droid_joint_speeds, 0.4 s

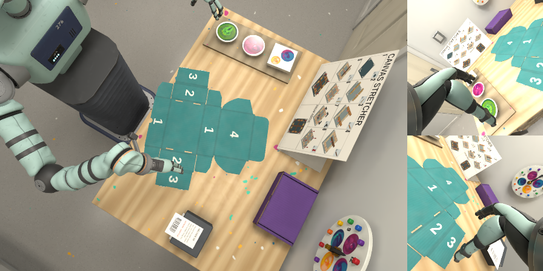R joints 59 42 -27 95 81 -104 53, 590 -172 1014, 1 -4 -100, 93 37 -1, 81, tips 13 -10 103, 18 89 104, 3 90 105. L joints 28 98 -4 124 105 -84 69, 437 352 1094, 0 0 -100, -100 0 0, 81, tips 13 10 103, 18 -89 104, 3 -90 105. Torso joints 253. Base. Camera 726 -166 1902, -9 17 -98, 86 50 1

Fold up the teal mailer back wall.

[-0.07, -0.03, 0.10, -0.10, 0.22, -0.25, 0.05, 0.00, 0.000, 0.000, 0.000, 0.000, 0.000, 0.000, 0.000, 0.000, 0.000, 0.00, 0.00, -0.01, 0.00, 0.00, 0.00, 0.00, 0.00, 0.000, 0.000, 0.000, 0.000, 0.000, 0.000, 0.000, 0.000, 0.000, 0.001, 0.000, 0.000, 0.000]
